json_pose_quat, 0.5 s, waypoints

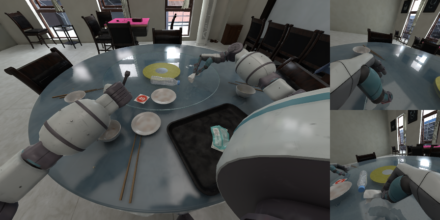R 559 -763 103, 22 64 -73, 97 -8 22, 0, tips 20 49 154, 27 64 155, 5 61 154. L 794 -304 63, 35 -62 -70, -89 -46 -4, 62, tips 21 -17 154, 30 -99 155, 6 -100 155. Camera 230 -60 480, 46 -52 -71, -75 -66 0
{"right": {"position": [0.559, -0.763, 0.103], "rotation": [0.162, -0.659, -0.658, -0.327], "gripper": 0.000, "thumb": [0.020, 0.049, 0.154], "index": [0.027, 0.064, 0.155], "middle": [0.005, 0.061, 0.154]}, "left": {"position": [0.794, -0.304, 0.063], "rotation": [0.184, 0.785, -0.485, 0.338], "gripper": 0.062, "thumb": [0.021, -0.017, 0.154], "index": [0.030, -0.099, 0.155], "middle": [0.006, -0.100, 0.155]}}

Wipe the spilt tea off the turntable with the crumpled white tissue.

{"right": {"position": [0.524, -0.666, 0.100], "rotation": [0.169, -0.652, -0.662, -0.329], "thumb": [0.025, 0.084, 0.139], "index": [0.028, 0.039, 0.144], "middle": [0.006, 0.052, 0.149]}, "left": {"position": [0.795, -0.304, 0.056], "rotation": [0.190, 0.788, -0.482, 0.333], "gripper": 0.063, "thumb": [0.021, -0.017, 0.153], "middle": [0.004, -0.101, 0.155]}}
